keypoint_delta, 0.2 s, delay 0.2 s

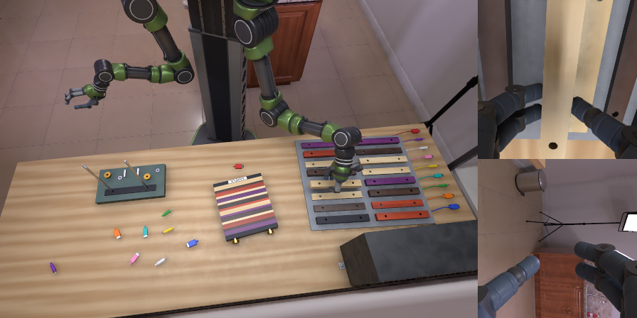R -767 954 803, -90 26 -36, -24 -97 -10, 34, tips 0 -26 146, 12 25 146, -12 25 146. L 370 1002 423, -3 100 -4, 3 -4 -100, 22, tips 0 20 144, 12 -20 146, -12 -20 146. Base. Camera 1923, 0 88 47, 100 0 0

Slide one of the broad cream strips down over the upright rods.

R500500500499496499501505500t500500499i500499500m500499500 L460452445439468446449486412t500481493i500515495m500516494 B500500500
